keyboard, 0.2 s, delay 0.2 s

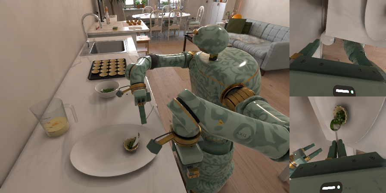R -16 444 468, 15 71 -69, -9 71 70, 7. L 98 424 261, 6 100 1, -16 0 99, 110. Camera 547, -2 57 82, 100 3 0

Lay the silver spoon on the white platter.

R> r3 x7
